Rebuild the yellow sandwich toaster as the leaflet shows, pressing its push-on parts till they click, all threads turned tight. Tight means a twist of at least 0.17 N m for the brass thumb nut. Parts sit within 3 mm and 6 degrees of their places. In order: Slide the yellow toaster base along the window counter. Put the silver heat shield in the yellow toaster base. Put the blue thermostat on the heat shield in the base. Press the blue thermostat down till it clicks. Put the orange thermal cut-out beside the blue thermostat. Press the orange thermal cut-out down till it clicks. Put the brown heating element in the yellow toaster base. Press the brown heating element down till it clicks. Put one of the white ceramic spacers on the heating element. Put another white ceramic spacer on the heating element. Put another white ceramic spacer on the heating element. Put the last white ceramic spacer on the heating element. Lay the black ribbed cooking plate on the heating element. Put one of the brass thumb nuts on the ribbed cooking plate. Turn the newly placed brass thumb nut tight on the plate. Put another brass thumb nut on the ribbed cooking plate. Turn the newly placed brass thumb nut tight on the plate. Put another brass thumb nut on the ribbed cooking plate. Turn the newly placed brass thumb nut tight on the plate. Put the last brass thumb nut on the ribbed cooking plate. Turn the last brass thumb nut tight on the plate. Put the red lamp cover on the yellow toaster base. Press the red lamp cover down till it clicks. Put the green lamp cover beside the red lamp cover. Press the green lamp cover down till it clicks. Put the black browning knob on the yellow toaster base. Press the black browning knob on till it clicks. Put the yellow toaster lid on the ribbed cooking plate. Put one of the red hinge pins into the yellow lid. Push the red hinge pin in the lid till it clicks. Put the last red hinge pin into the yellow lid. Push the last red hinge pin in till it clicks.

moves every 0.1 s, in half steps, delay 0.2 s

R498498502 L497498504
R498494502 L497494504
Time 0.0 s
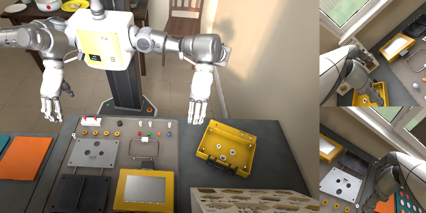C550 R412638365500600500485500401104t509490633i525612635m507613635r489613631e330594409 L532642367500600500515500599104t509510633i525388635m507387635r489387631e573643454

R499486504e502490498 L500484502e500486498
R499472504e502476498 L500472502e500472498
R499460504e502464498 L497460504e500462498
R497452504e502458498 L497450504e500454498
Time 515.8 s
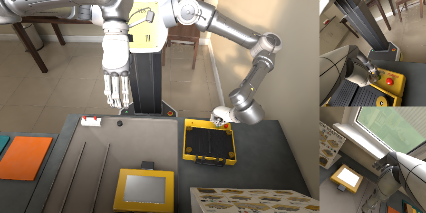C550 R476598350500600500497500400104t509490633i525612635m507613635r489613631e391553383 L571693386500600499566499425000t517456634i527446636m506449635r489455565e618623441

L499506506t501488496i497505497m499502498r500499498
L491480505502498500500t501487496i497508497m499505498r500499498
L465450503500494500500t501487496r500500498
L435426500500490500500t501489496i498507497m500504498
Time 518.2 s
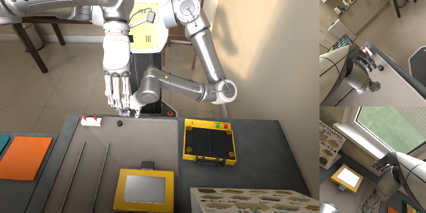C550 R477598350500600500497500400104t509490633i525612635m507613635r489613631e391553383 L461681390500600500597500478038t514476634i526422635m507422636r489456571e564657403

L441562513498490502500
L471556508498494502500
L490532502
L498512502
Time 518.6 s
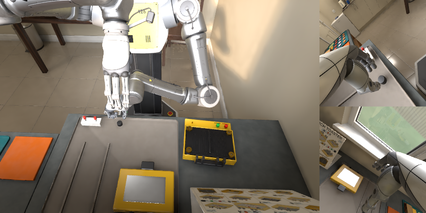C550 R476598350500600500497500400104t509490633i525612635m507613635r489613631e391553383 L448691393500600500599500485038t514476634i526422635m507422636r489456571e554665406

hold
hold
hold
hold
L502500502
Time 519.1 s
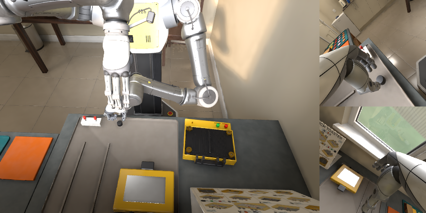C550 R477598350500600500497500400104t509490633i525612635m507613635r489613631e391553383 L447694393500600500599500485038t514476634i526422635m507422636r489456571e553667408

hold
L502500500
hold
hold
L500498502
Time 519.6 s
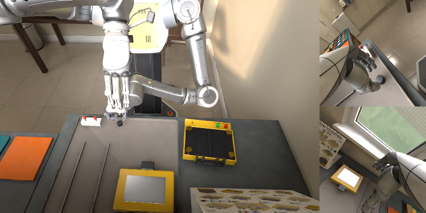C550 R477598350500600500497500400104t509490633i525612635m507613635r489613631e391553383 L447694393500600500599500485038t514476634i526422635m507422636r489456571e553667408

L500510502
L500528500
L500540498
L500542498500500500500
L500532502
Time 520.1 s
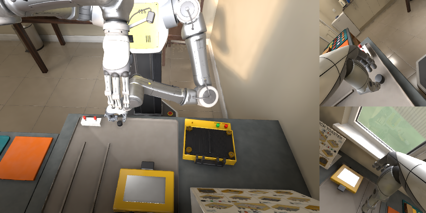C550 R477598350500600500497500400104t509490633i525612635m507613635r489613631e391553383 L447697393500600500599500485038t514476634i526422635m507422636r489456571e553668409

L500514502
L500502502
hold
Lt501494500i500503500m500504500
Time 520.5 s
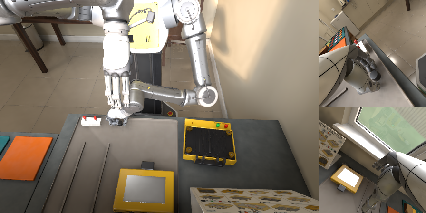C550 R477598350500600500497500400104t509490633i525612635m507613635r489613631e391553383 L447704393500600500599500485038t514476634i526422635m507422636r489456571e554669411

Lt501493500i500505500m500506500
Lt501493500m500506500
Lt501495500i500505500m500506500
Lt501496500i500505500m500506500
Lt500498500i500505500m500506500
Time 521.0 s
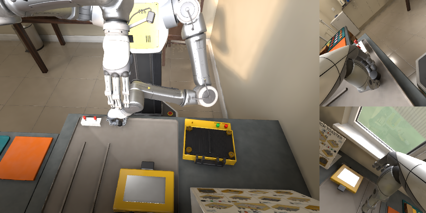C550 R477598350500600500497500400104t509490633i525612635m507613635r489613631e391553383 L447704393500600500599500485025t515469634i526427635m507428636r489456571e554669411

Lt500498499i499500500m500502499
Lt501492498i499501499m500503498r500500499
Lt501487497i499503499m499504498r500500497
Lt501487497i499505499m499506498
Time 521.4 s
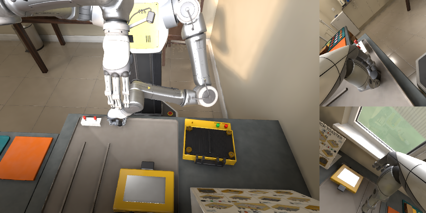C550 R477598350500600500497500400104t509490633i525612635m507613635r489613631e391553383 L447704393500600500599500485023t515469635i526430636m507431636r489456571e554669411

L500490502t501488497r500500497
L500474502t501489496i499507498m500507497r500500497
L500462502t501489496r500500497
L500458502t501488497r500499497
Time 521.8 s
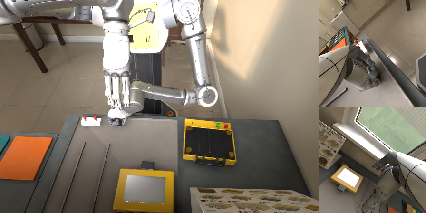C550 R477598350500600500497500400104t509490633i525612635m507613635r489613631e391553383 L447703393500600500599500485021t516467634i525429636m506431636r489456568e554669411

L500468502t501488497i500505499m500505498r500499497
L500482502t500488497r500499497
Lt500488497r500499497
Lt500488497
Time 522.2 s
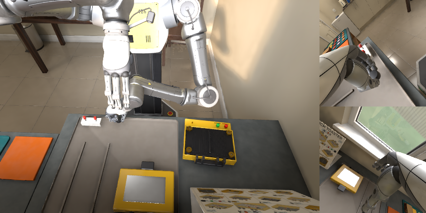C550 R477598350500600500497500400104t509490633i525612635m507613635r489613631e391553383 L447696393500600500599500486020t516468634i526430635m507432635r489455564e553667408

Lt500488497r500499498
L504488501t500488497r500499499e500498500
L510466502500502500500t500488497e503490490
L528446502500504500500t500488497
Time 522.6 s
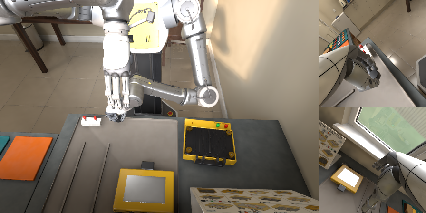C550 R477598350500600500497500400104t509490633i525612635m507613635r489613631e391553383 L447695393500600500599500485020t516467634i526430635m507432635r489454561e553667408

L557434501500510500500t500488497
L581440498500514500500t500488497
L599456499502516500500t500488497
L607474500502518498500t500488497e595454514
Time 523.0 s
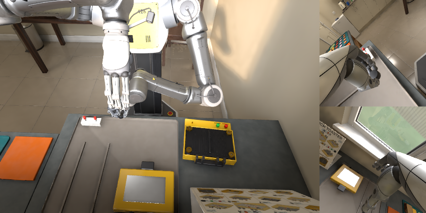C550 R476598350500600500497500400104t509490633i525612635m507613635r489613631e391553383 L454685393500600500598500482020t516467634i526430635m507432635r489454560e558662405

L611486499502520498500t500488497e597454527
L611496499500520498500t500488497e596452533
L613500499500520498500t500488497e593450538
L613500499502520498500t500488497
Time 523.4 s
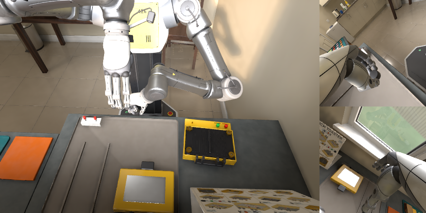C550 R477598350500600500497500400104t509490633i525612635m507613635r489613631e391553383 L476679392500600500595500469020t516467634i526430635m507432635r489454560e578652407

L613498499502520498500t500488497
L611500499502518498500t500488497
L611500499500518498500t500488497m500505499
L611502499500520498500t500488497
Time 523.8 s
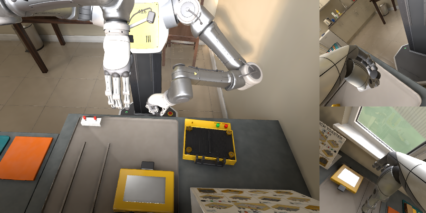C550 R477598350500600500497500400104t509490633i525612635m507613635r489613631e391553383 L501678391500600500590500456020t516467634i526430635m507432635r489454560e598641417

L611508499502520498500t500488496i499506498
L608520498502516498500t499488497
L599538499500512498500t499488497
L575550501500510498500t499488497
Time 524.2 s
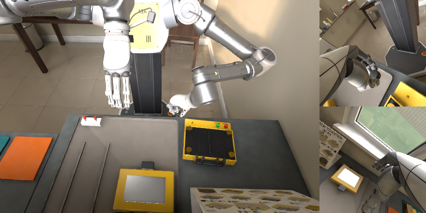C550 R477598350500600500497500400104t509490633i525612635m507613635r489613631e391553383 L525679390499600500583500444020t516467634i526430635m507431636r489454560e611629428

L540554500t499488497i499505499
L514542500t499488497
L502520502t499488497
Lt499488497
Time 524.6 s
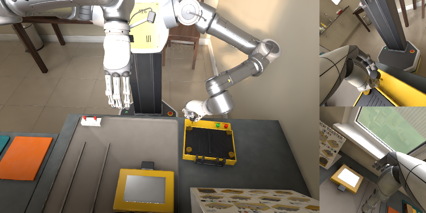C550 R477598350500600500497500400104t509490633i525612635m507613635r489613631e391553383 L541689390499600500579501438020t516467634i526430635m507432636r489454560e615627435

Lt499488497
Lt499488497
Lt499488497
Lt499488497
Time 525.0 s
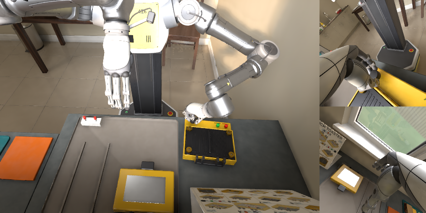C550 R477598350500600500497500400104t509490633i525612635m507613635r489613631e391553383 L541692390500600500579500438020t516467635i526430635m507431636r489454560e615628435

L496496501t499488497
Lt499488497
Lt499488497
Lt499488497
Lt499488497
Lt499488497
L498502502t499488497
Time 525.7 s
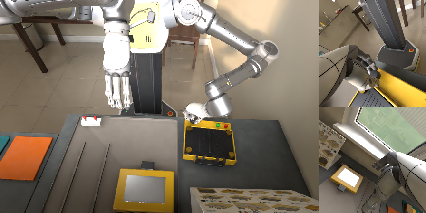C550 R477598350500600500497500400104t509490633i525612635m507613635r489613631e391553383 L541692390500600500579500438020t516467635i526430635m507431636r489454560e615628435

L500506502t499488497
L500504502t499488497
L498502502t499488497
L498504502t499488497
L498504502t499488497
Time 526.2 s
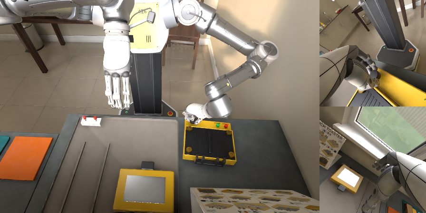C550 R477598350500600500497500400104t509490633i525612635m507613635r489613631e391553383 L541693390500600501579500438020t516467635i526430635m507431636r489454560e614629435

L500504502t499488496
L500504502t499488496
Lt499488497
Lt499488497
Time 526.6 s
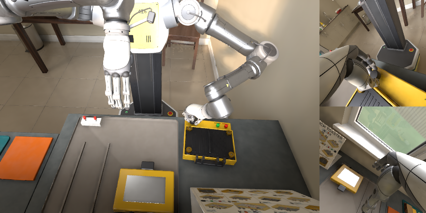C550 R477598350500600500497500400104t509490633i525612635m507613635r489613631e391553383 L541694390500600500579500438020t516467635i526430635m507431636r489454560e614630435

Lt499488497
Lt499488497
L498500502t499487496i499506499m500506498
L498504502t499486495i499507498m500507497
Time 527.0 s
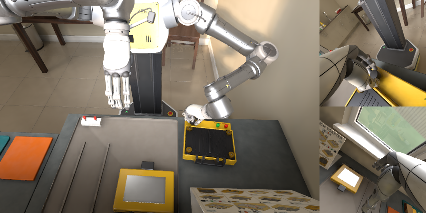C550 R477598350500600500497500400104t509490633i525612635m507613635r489613631e391553383 L541694390500600500579500438020t516467635i526430635m507431636r489454560e614630435

L498506502t499489497i499505499m500505498
L497504504t500496499i500502499m500502499
Lt500500501i500499500m500499500
Lt500501500i500499500
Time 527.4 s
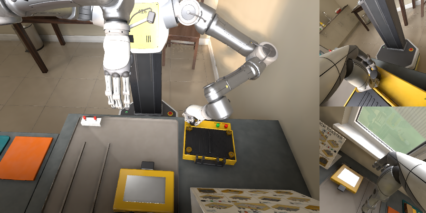C550 R477598350500600500497500400104t509490633i525612635m507613635r489613631e391553383 L541696390500600500579500438020t516467634i526430635m507432636r489454560e614630435

Li500499500m500499500
Lt500501500i500499500m500499500
Lt500503500i500497500m500497500
Lt499506500i500494500m500494500r500501503
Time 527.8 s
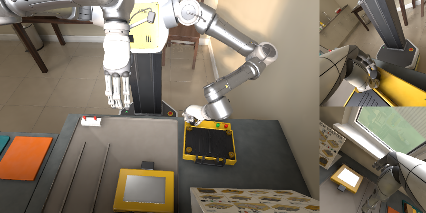C550 R477598350500600500497500400104t509490633i525612635m507613635r489613631e391553383 L541696390500600500579500438024t515469635i526429635m507430636r489454560e614630436

Li500495500r500502506
Lt500502500i500498500m499497500r500503507
Li499501500r500502507
hold
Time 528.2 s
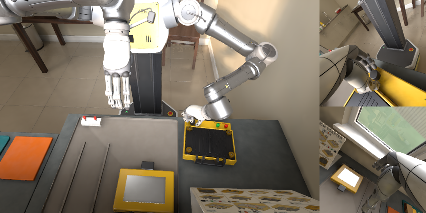C550 R477598350500600500497500400104t509490633i525612635m507613635r489613631e391553383 L541696390500600500579500438034t514474635i526423635m507424636r489455565e614630436

L500496502r500500503
L500488502
L497478504
L497472504498500500500
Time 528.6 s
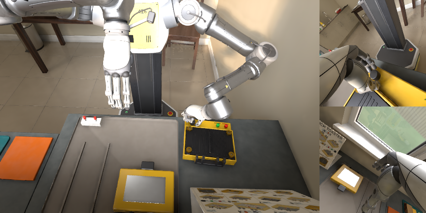C550 R477598350500600500497500400104t509490633i525612635m507613635r489613631e391553383 L541695390500600500579500438034t514474635i525424635m506424636r489457571e614630436

L499474504
L500484502
L498494502
hold
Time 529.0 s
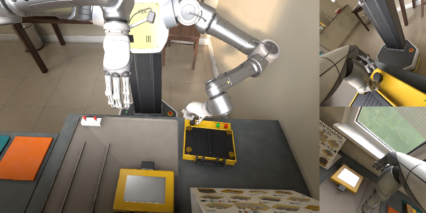C550 R477598350500600500497500400104t509490633i525612635m507613635r489613631e391553383 L541691390500600499579499438034t514474635i525424635m506424636r489457571e615627436

Lt501497499i500501500m500503499
Lt501493500i500505500m500506500
Lt501494500
Li500505500m500505500
Lt501495500i500505500m500506500
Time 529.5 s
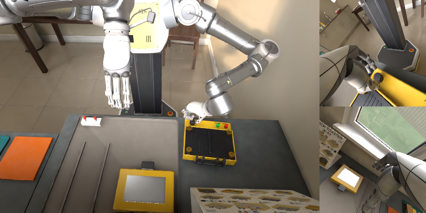C550 R477598350500600500497500400104t509490633i525612635m507613635r489613631e391553383 L541690390500600500579500438026t515470634i525427635m506428636r489457571e615627436

Li500505500m500506500
Lt501495500i500505500m500506500
Lt501495500i500505500m500506500
Lt501495500i500505500m500506500
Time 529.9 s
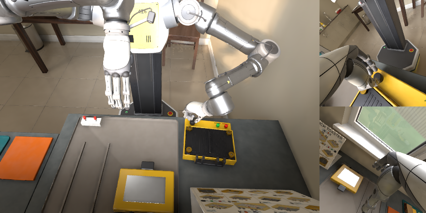C550 R477598350500600500497500400104t509490633i525612635m507613635r489613631e391553383 L541690390500600500579500438015t516465634i525433635m506434636r489457571e615627436

Lt501495500i500505500m500506500
Lt501495500i500505500m500505500
Lt501495500i500506500m500504499
Lt500499499i500501499m500502499
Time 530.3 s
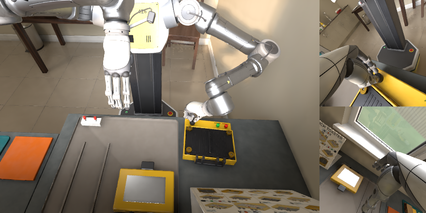C550 R477598350500600500497500400104t509490633i525612635m507613635r489613631e391553383 L541690390500600500579500438003t517459635i525439636m506442636r489457571e615627436

L498510502t500495498i500503498m500503498r500500499
L498522502t501489496i499505498m500505497r500500497
L500526502t501486495i498507498m500507497
L500532502t501486495r500500497
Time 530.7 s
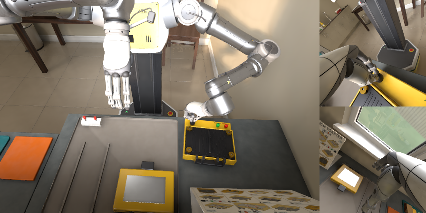C550 R477598350500600500497500400104t509490633i525612635m507613635r489613631e391553383 L541692390500600500579500438000t518455634i525443634m506446634r489457570e615628436

L499534504t501486495r500500497
Lt501486495r500500497
Lt501486495r500499497
Lt501486495r500499497
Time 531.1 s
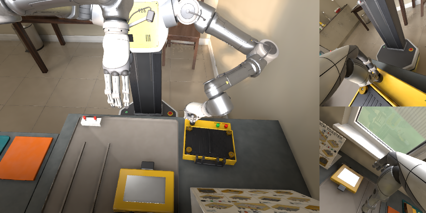C550 R477598350500600500497500400104t509490633i525612635m507613635r489613631e391553383 L541692390501600499578499438000t518455634i525445635m507448634r489457566e615628435

L500530502t502481493i498508497m499506496r500499497
L498512500t504465482i496516493m498514491r500499498
L495488495500498502500t508451467i494524487m497521485r500498499
L477458480497492504500t508451466i496525486m497521485r500498499
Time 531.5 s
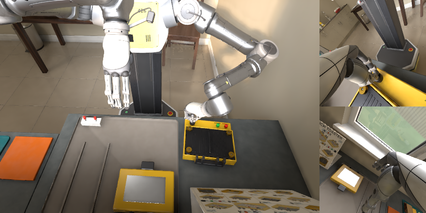C550 R477598350500600500497500400104t509490633i525612635m507613635r489613631e391554383 L541692390501600499578499438000t518454634i525445635m507448634r489455562e614628435

L457432463495486503500t507455467m499512490r500499499
L439436448495480503500t502476484i497516492m501491504r500501502
L431456437493476505500t495515502i501489500m502463514r500502506
L426478428491474505500t493541505i500476500m503452514r500502508
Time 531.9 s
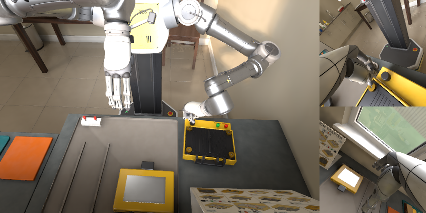C550 R477599349500600500497500400104t509490633i525612635m507613635r489613631e391553383 L536684385500600498582499442000t520444631i526440637m504467621r489454561e614627432

L424492426491472505500t492545505i500476500m502455509r500502507
L424498426491472505500t494533502i499479499m500473502r500501505
L422500427489472504500
L422498427490470502500r500500501
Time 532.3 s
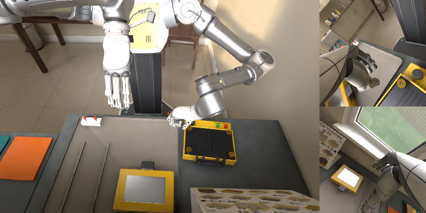C550 R477598350500600500497500400104t509490633i525612635m507613635r489613631e391553383 L521678370498600493591499459040t514476635i527419637m507420636r489456569e605632420

L422500425490470502500
L422504425490472502500
L422510427490474502500
L427522432490480500500
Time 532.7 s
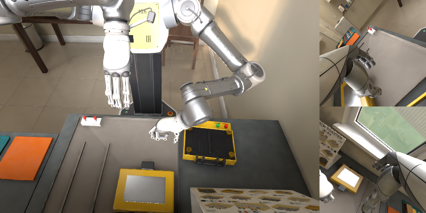C550 R477598350500600500497500400104t509490633i525612635m507613635r489613631e391553383 L504678354498599487598500479064t512489634i526409635m507409635r489457572e593639410

L436534440492486501500
L459546461494492501500
L482548485
L496532497
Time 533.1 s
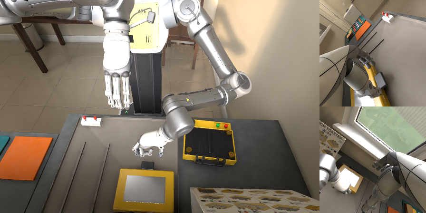C550 R477598350500600500497500400104t509490633i525612635m507613635r489613631e391553383 L489683339499598482600500494065t512489634i526409635m507409635r489457572e579644401

hold
hold
hold
hold
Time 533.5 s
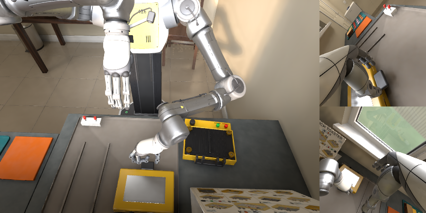C550 R477598350500600500497500400104t509490633i525612635m507613635r489613631e391553383 L487690336499598481600500495065t512489634i526409635m507409635r489457572e576648401

hold
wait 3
L502518500
L505538497
L503544494
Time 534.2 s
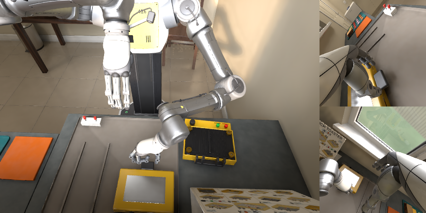C550 R477598350500600500497500400104t509490633i525612635m507613635r489613631e391553383 L487690336499598481600500495065t512489634i526409635m507409635r489457572e576648401

L499536494
L498520498500500500500
hold
hold
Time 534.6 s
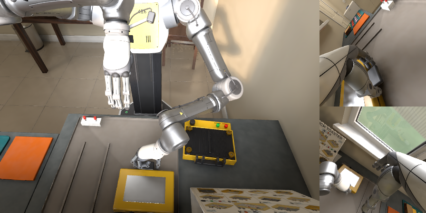C550 R477598350500600500497500400104t509490633i525612635m507613635r489613631e391553383 L488699335499598481600500495065t512489634i526409635m507409635r489457572e574651402

Lt500498500i500502500m500502500
Lt501495500i500505500m500505500
Lm500505500
Lt501496500i500505500m500505500
Lt501496500i500505500m500501500
